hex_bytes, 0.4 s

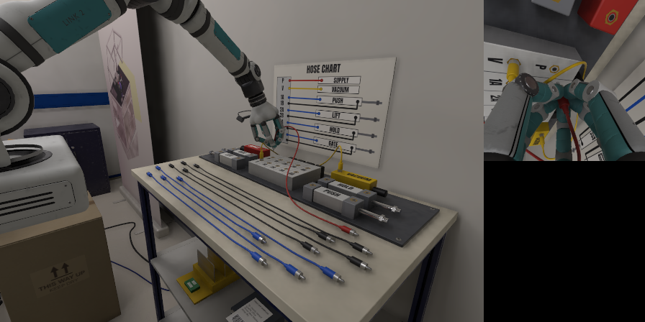R 115 215 893, 38 92 4, 92 -38 7, 8, tips 0 -14 142, 9 -4 145, 6 7 144, -8 9 143, -13 -4 146. Base. Camera 324, 0 30 95, 100 1 0

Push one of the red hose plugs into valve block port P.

8167748F17798227EDF2E800800800800800800800800800800800800800800800800800800
